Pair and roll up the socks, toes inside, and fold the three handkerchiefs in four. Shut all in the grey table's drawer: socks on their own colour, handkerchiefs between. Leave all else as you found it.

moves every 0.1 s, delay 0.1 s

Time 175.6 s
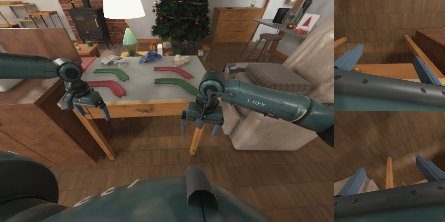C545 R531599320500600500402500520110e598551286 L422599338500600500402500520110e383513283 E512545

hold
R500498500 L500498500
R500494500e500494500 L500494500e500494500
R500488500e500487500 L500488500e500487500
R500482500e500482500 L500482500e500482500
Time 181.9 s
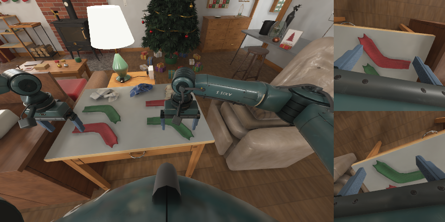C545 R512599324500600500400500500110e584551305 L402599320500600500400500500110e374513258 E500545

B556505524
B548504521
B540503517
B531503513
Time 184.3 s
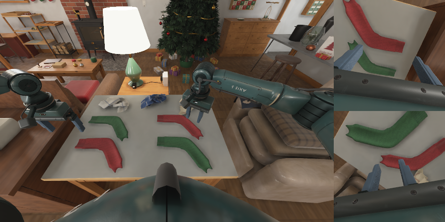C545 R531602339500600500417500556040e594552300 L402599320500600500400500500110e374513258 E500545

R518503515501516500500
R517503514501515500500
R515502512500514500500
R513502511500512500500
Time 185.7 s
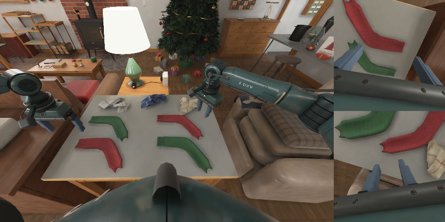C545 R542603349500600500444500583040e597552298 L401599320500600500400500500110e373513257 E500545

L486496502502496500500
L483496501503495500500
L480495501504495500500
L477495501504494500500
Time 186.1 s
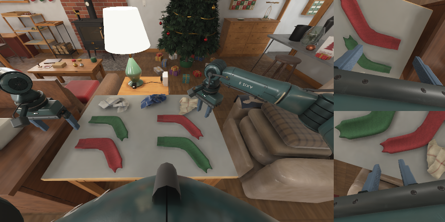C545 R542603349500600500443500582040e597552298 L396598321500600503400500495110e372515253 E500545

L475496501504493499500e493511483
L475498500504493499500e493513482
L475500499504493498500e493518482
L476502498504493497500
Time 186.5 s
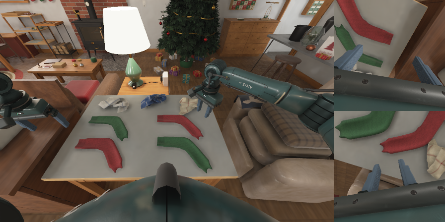C545 R542603349500600500443500582040e597552298 L385596321501600510401502485110e368521245 E500545

L479505499504493497500
L483509500503493496500
L487512502503494495500
Re500501500 L493515505503495494500e500536495
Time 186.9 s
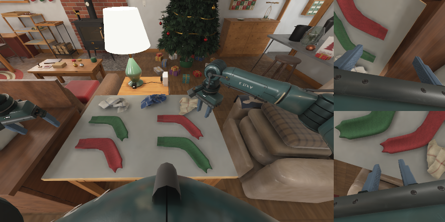C545 R542603349500600500443500582040e597552298 L376598321505599516404509475110e366533238 E500545

L499518508503497494500e502540500
L507518514503498493500e505542506
L514519517502500493500e508541512
L523517523502502493500e511538519
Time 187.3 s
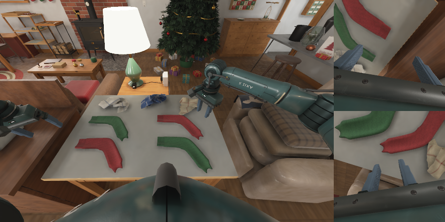C545 R542603349500600500443500583040e597552298 L377606326515597521407521471110e368555240 E500545

L530514528503504493500e514536526
L537511533503506494500e517532531
L544507536502508495500e520526537
L550502539502509496500e523521542
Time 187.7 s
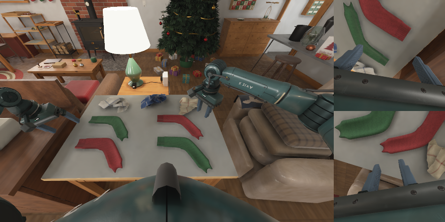C545 R542603349500600500443500582040e597552298 L391612339526594523407531479110e375569254 E500545

L556499540502510497500e528518546
L563498541500510498500e533512550
L569499539498508498500e538506552
L571501534497507499500e541501549
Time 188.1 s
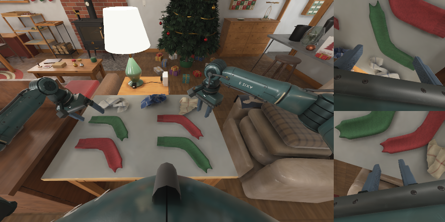C545 R542603349500600500443500582040e597552298 L412611354533592520407535491110e385573269 E500545

L570502528496505501500e542497544
L567503523496504503500e543494540
L565503519496503504500e544491536
L560501514496502506500e543488531
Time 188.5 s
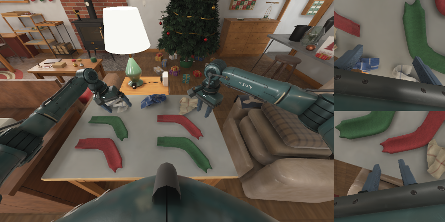C545 R542603349500600500443500582040e597552298 L446613368532594510405533497110e408571293 E500545

L555499511497501507500e542486526
L550497509498501508500e542485522
L544494508500501508500e539485518
L538493507501501508500e535484514
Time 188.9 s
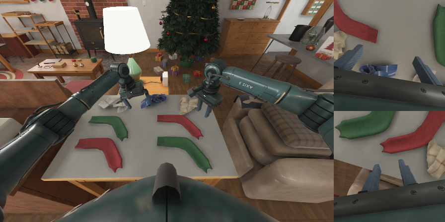C545 R542603349500600500443500582040e597552298 L467612372523597505403523498110e423566302 E500545

L534492505502501508500e532483512
L529490504502500508500e529483509
L524490504503500508500
L520491504503500507500
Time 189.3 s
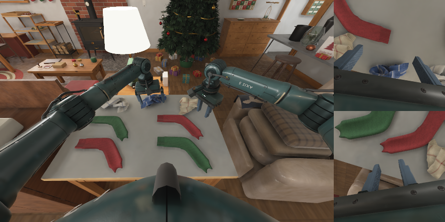C545 R542603349500600500443500582040e597552298 L482609375511599507401511499110e437559307 E500545

L516492503502500505500
L512493502502500504500
L509494502502500503500
L505496501502500502500
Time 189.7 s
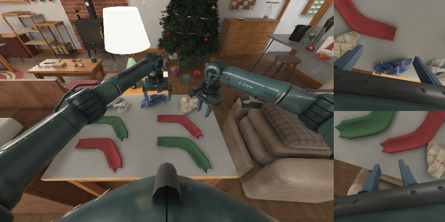C545 R542603349500600500443500582040e597552298 L490605376502599511400502499110e446555308 E500545

L502499500501500501500
L501500500
hold
hold
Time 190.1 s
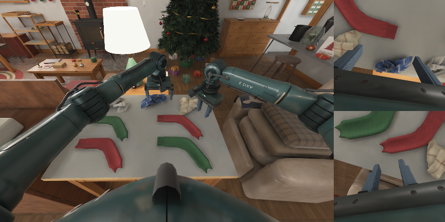C545 R542603349500600500443500582040e597552298 L491604376500599512400500499110e448554308 E500545

hold
R500502500 L499502500
R500507500e500506500 L499507500e499503501
R500515500e500513500 L500515500e500510501
R500522500e500519500 L500521500e501518500
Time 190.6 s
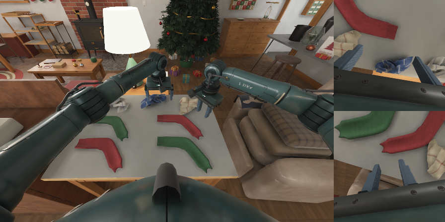C545 R543604349500600500444500583040e597553298 L491605376500599512400500499110e448554308 E500545

R500521500e500519500 L501521500e501519500
R500518500e500518500 L500519500e500518501
R500517500e500518500 L500517500e500518501
R500518500e500519500 L500518500e501518500
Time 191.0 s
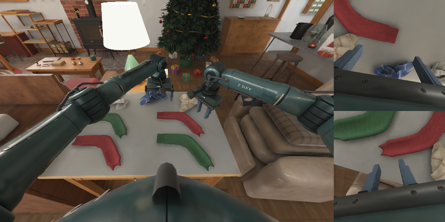C545 R542605349500600500443500582040e597553298 L491606376500599512400500499110e448554308 E500545

R500516500e500516500 L500516500e501517501
R500516500e500516500 L500516500e500517501
R500518500e500518500 L500518500e500518500
R500518500e500518500 L500518500e501517500
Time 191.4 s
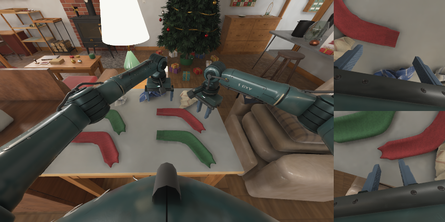C545 R542605349500600500443500582040e597553298 L491606376500599512400500499110e448554308 E500545

R500516500e500516500 L500516500e500516501
R500516500e500517500 L500516500e500517501
R500515500e501517500 L500514500e500516501
R500509500e501512500 L500509500e500512501
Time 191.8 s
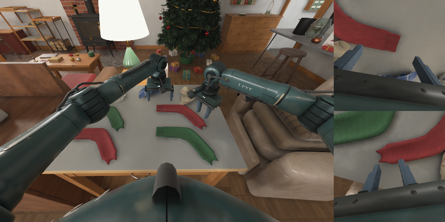C545 R542605349500600500443500583040e597553298 L491606376500599512400500499110e448554308 E500545

hold
hold
hold
hold
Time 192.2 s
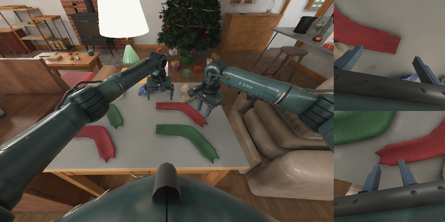C545 R542603349500600500443500583040e597552298 L491604376500599512400500499110e448553308 E500545

R500501500500500500497 L500501500500500500460
R500504500500500500497 L500504500500500500460
R500508501 L501508500500500500460
R499511502 L501511501500500500460
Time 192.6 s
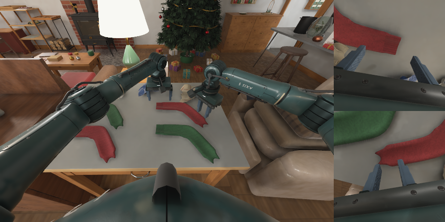C545 R543605349500600500443500583037e597553298 L491606376500599512400500499091e448554308 E500545

R499512502 L500512501501500500460
R499514501 L500514501501500501460
R499514501 L500514501500500501465
R499514502 L501513501500500500500
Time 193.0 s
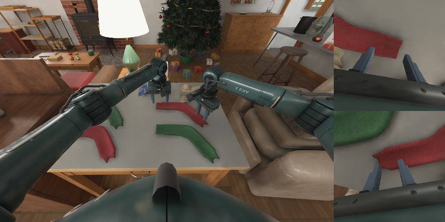C545 R542610350500600500444500583037e597555298 L492611377499599513400500499059e449556308 E500545

R500513502 L501512501
R500510501 L501511501
R500508501 L500509501
R500506500 L500506501
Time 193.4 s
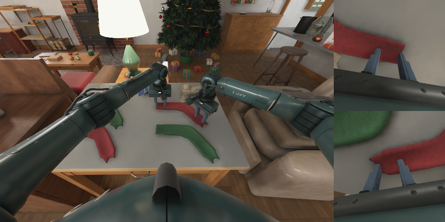C545 R542615351500600500444500583037e595557298 L492616377500599513400500499038e451558307 E500545

R500505500 L500504500
R500504500 L500504500
R500504500 L500504500
R500503500 L500503500
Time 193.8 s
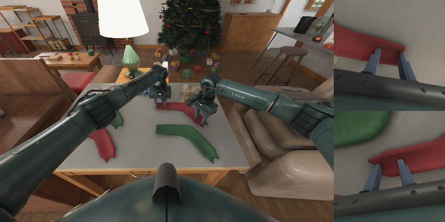C545 R542617351500600500444500583037e595558298 L492618378500599513400500499038e452559307 E500545

R500503500 L500503500
L500504500
R500502500
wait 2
R500502500500499499493 L500504500500500500493
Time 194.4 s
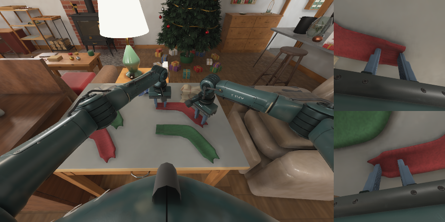C545 R542618351500600500444500583037e595558298 L492618378500599513400500499038e452559307 E500545

L500503500
R500502500500500500493 L499503500500500500493
R500502500499500500493 L499503499500500500493
R500502500499500500493 L500503499500500500493
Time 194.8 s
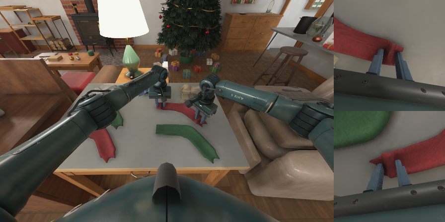C545 R542618351500600501443499582023e595558298 L492618378500599514400500499024e452559307 E500545

R500502500500500500493 L500503500500499500493
R501502500500500500493 L500503500500499500493
R501502500500500500493 L499503500500500500493
L499503500499500500495
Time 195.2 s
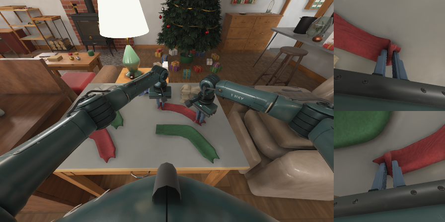C545 R542618351500600500443499582010e595558298 L492618378500599514400500499011e452559307 E500545

R501502499499500499497 L499503500499500500496
hold
R501502500500500500497 L499503500500500500497
hold
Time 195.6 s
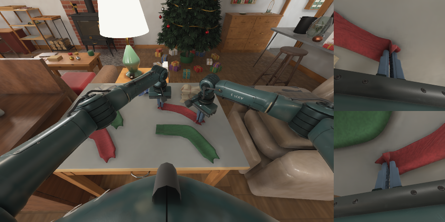C545 R542618351500600500443500582003e595558298 L492618378500599514400500499003e452559307 E500545

hold
R500499500 L499499499
R500495500 L500495499
R500490500499501499504 L501491500500500500504
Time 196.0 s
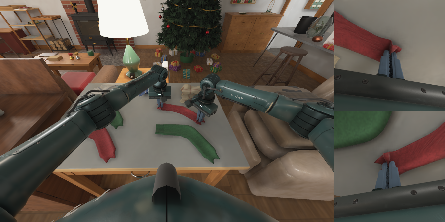C545 R542617351500600500443500582003e595558298 L492617377500599514400500499003e451559307 E500545

R500487500 L501488499
R499486501500500500500 L501487499
R498486501 L501487499
R499486501 L502487499
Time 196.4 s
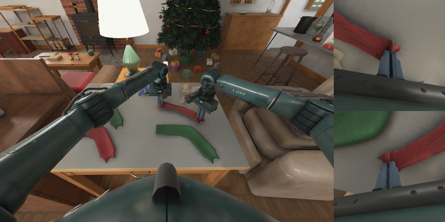C545 R541612351500600500443500582003e595556299 L492612377500599514400500499003e450558307 E500545

R499487501 L502488499
R499490501 L502490499
R499493500 L501493500
L501496500
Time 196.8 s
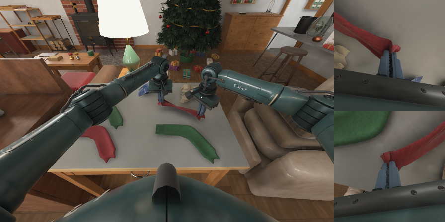C545 R541607351500600500443500582003e595554299 L493608376500599514400500499003e449556308 E500545

R500499500
hold
hold
R499492498 L499492498
R498483495 L497483495
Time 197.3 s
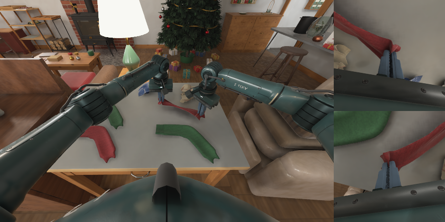C545 R541606351500600500443500582003e595553299 L493607376500599514400500499003e449555308 E500545

R497476493 L496476494e486491503
R496474492 L496475493
R496478492 L496478491
R495483491 L495483490
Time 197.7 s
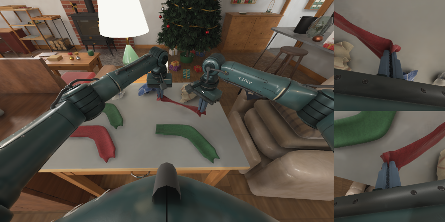C545 R540597348500600500443500582003e596549299 L492597374500599514400500499003e444552309 E500545

R492490489 L492490489
R489494489 L489495487499500500500
R484497486 L484498485498500500500
R480498484 L480498483497500500500
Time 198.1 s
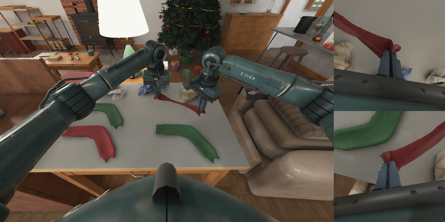C545 R536591344501600500443500582003e596548300 L489592369500599514400500499003e437552309 E500545

R476498483500501500500 L476498480497500500500
R473498482 L473498479496501500500
R472498481 L471499479496501500500
R472498481499501501500 L471498479496501500500e469502490
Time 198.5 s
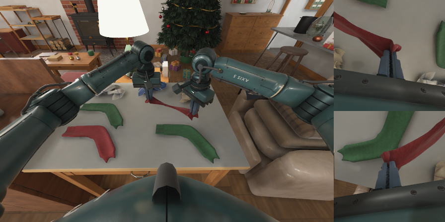C545 R526591337501600500444500583003e592548302 L478591361500600510400500500003e425555306 E500545

R472499482 L472498479496501500500e467493490
R473499483500501500500 L472499480496501500500e468491489
R475499484 L474499482496501500500e472490489
R478499486500501500500 L477499484496501500500e477491490
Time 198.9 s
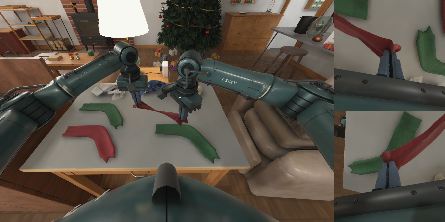C545 R514590329500600500445500584003e584549305 L466591351500600504400500502003e411554301 E500545

R483500489 L483499487e482495491
R487500492 L487500490498500500500e487497493
R493499495 L493500495e493498496
Le499501499
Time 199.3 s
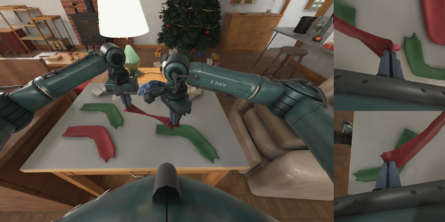C545 R506590324500600500446500584003e578549307 L458591345500600500400500502003e402551297 E500545

R500500500 L500500500
hold
hold
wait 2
B499502500
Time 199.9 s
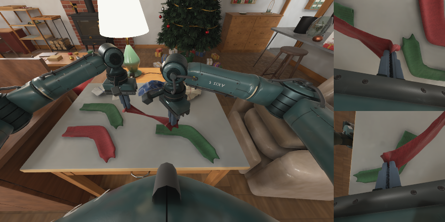C545 R506590323500600500446500584003e578549307 L457591345500600500400500502003e402552297 E500545

B499507500
R500500500 B500512500
B500517500
B500521501
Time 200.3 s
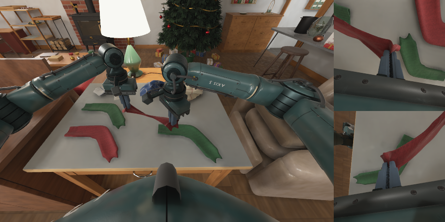C545 R506590323500600500446500584003e579549307 L457591345500600500400500502003e403552297 E500545

B500525501
B500528501
B500531501
B500533501
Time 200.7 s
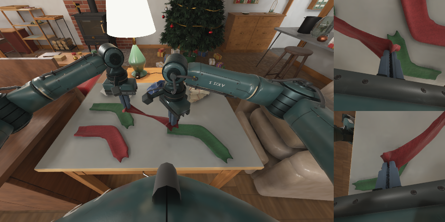C545 R506590323500600500446500584003e579549307 L457591345500600500400500502003e404552297 E500545

B500535500
B500536500
B500537501
B500537501
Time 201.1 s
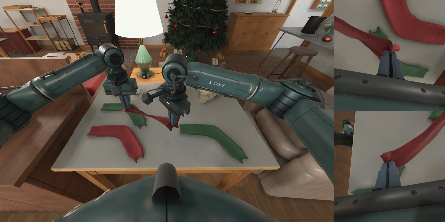C545 R506590323500600500446500584003e580549307 L457591345500600500400500502003e404552297 E500545

B500537501
B500535501
B500533501
B499530501
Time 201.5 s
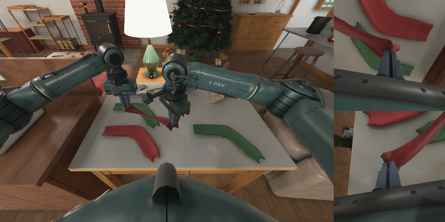C545 R506590323500600500446500584003e580549307 L457591345500600500400500502003e404552297 E500545

B499527501
B500523500
B500520500
B500515500
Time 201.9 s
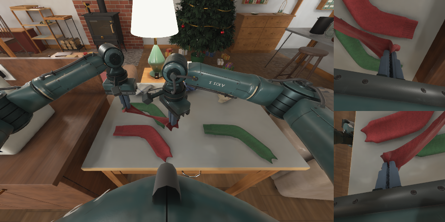C545 R506590323500600500446500584003e578549307 L457591345500600500400500502003e402552297 E500545

B500511501
B500506500
hold
hold
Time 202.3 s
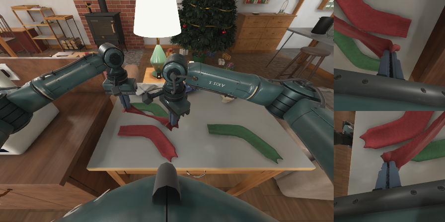C545 R506590323500600500446500584003e578549307 L457591345500600500400500502003e402552297 E500545

hold
hold
R499505497 L499505497
R498510493 L498510494
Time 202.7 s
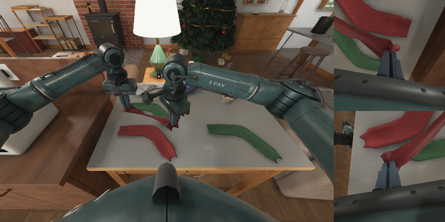C545 R506590323500600500446500584003e578549307 L457591345500600500400500502003e402552297 E500545

R497514490500501500500 L496514492500501500500
R496516489 L496516491
R496517489 L496517490
R496516489 L496516491
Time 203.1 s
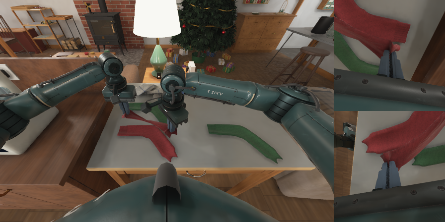C545 R504597318500600500447500585003e577553306 L456598341500600500400500503003e398556293 E500545

R496515490 L496515491
R496515490 L495515492
R497514491 L495514492
R497514491 L495514492
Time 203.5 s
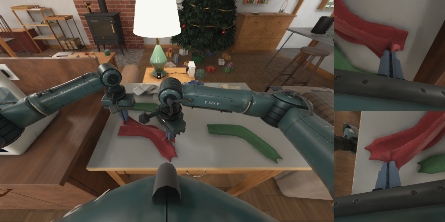C545 R503603315500600500447500585003e577556306 L454604338500600500400500503003e396558291 E500545

R498513492 L495513493
R498512493 L496512495
R499511495 L496511496
R500511496 L497511497
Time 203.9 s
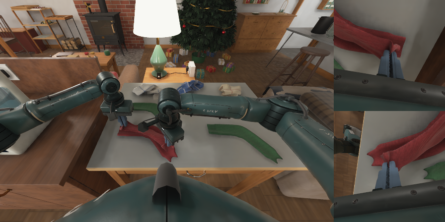C545 R502609311500600500447500585003e576560305 L452610335500600500400500503003e393561287 E500545

R500511497 L498511498
R500510497 L498510498
R500509497 L498509498
R500508498 L498508499
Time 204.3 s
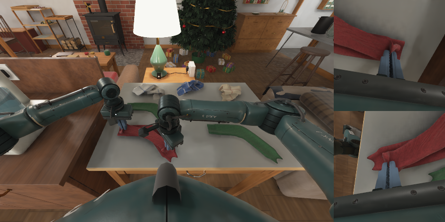C545 R502614310500600500447500585003e576562304 L451614334500600500400500503003e393562286 E500545

R500507498 L498507499
R500505499 L498506499
R500503499
hold
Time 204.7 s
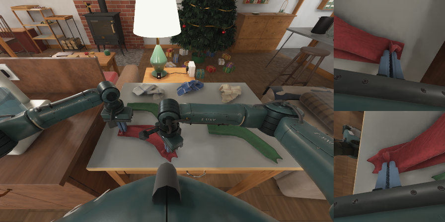C545 R502616309500600500447500585003e576563304 L450617333500600500400500503003e392563285 E500545

hold
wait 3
R500500500500500500537 L500500500500500500537
hold
hold
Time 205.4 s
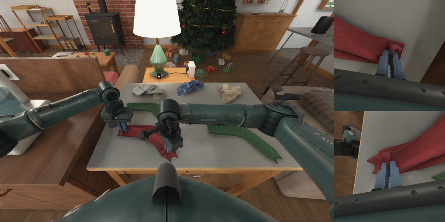C545 R502616309500600500447500585010e576563304 L450617333500600500400500503011e392563285 E500545

hold
hold
hold
hold
